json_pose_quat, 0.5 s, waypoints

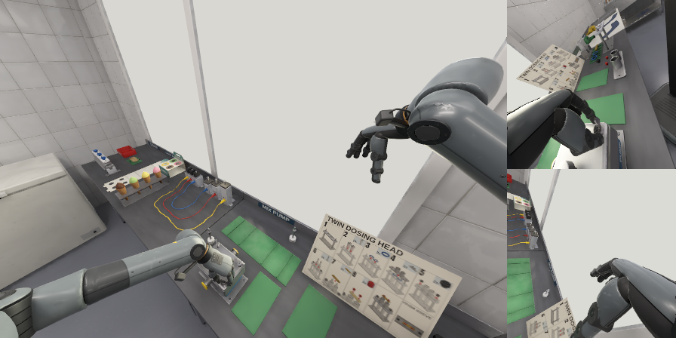R 530 -275 598, 0 0 -100, 100 0 0, 96, tips 17 -13 122, 29 106 123, 6 107 125, -18 107 121. L 437 127 136, 0 0 -100, 8 100 0, 9, tips 20 -29 124, 25 -65 125, 6 -44 75, -13 -40 67. Base. Camera 139 3 835, 83 3 -55, 4 -100 0
{"right": {"position": [0.530, -0.275, 0.598], "rotation": [0.000, 0.707, 0.707, 0.000], "gripper": 0.096, "thumb": [0.017, -0.013, 0.122], "index": [0.029, 0.106, 0.123], "middle": [0.006, 0.107, 0.125], "ring": [-0.018, 0.107, 0.121]}, "left": {"position": [0.437, 0.127, 0.136], "rotation": [0.000, 0.042, 0.999, 0.002], "gripper": 0.009, "thumb": [0.020, -0.029, 0.124], "index": [0.025, -0.065, 0.125], "middle": [0.006, -0.044, 0.075], "ring": [-0.013, -0.040, 0.067]}, "base": [0.000, 0.000, 0.000]}

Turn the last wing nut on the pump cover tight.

{"left": {"position": [0.438, 0.124, 0.138], "rotation": [-0.001, 0.159, 0.987, 0.001], "gripper": 0.000, "thumb": [0.018, -0.039, 0.121], "index": [0.024, -0.055, 0.123], "middle": [0.006, -0.044, 0.072], "ring": [-0.013, -0.040, 0.064]}}
